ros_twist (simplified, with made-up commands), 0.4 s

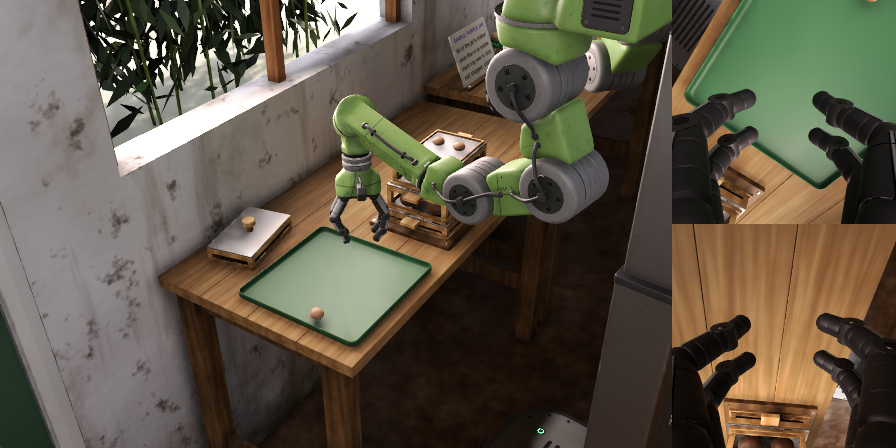R 549 -533 131, 0 0 -100, -96 -27 0, 54, tips 18 -35 147, 18 35 146, -18 35 147, -18 -35 146. L 456 192 124, -8 7 -99, 69 72 0, 47, tips 18 31 147, 18 -31 147, -18 -32 146, -18 31 147. Base. Camera -416 1125 960, 60 -59 -54, -73 -69 -5

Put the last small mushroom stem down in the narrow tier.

right_twist: {linear: {x: 0.000, y: 0.000, z: 0.000}, angular: {x: 0.00, y: 0.00, z: 0.00}}
right_gripper: {position: 0.054}
right_thumb: {thumb_x: 0.000, thumb_y: 0.000, thumb_z: 0.000}
right_index: {index_x: 0.000, index_y: 0.000, index_z: 0.000}
right_middle: {middle_x: 0.000, middle_y: 0.000, middle_z: 0.000}
right_ring: {ring_x: 0.000, ring_y: 0.000, ring_z: 0.000}
left_twist: {linear: {x: -0.038, y: 0.220, z: -0.078}, angular: {x: 0.01, y: 0.00, z: -0.27}}
left_gripper: {position: 0.046}
left_thumb: {thumb_x: 0.000, thumb_y: 0.000, thumb_z: 0.000}
left_index: {index_x: 0.000, index_y: 0.000, index_z: 0.000}
left_middle: {middle_x: 0.000, middle_y: 0.000, middle_z: 0.000}
left_ring: {ring_x: 0.000, ring_y: 0.000, ring_z: 0.000}
cmd_vel: {linear: {x: 0.000, y: 0.000}, angular: {z: 0.000}}
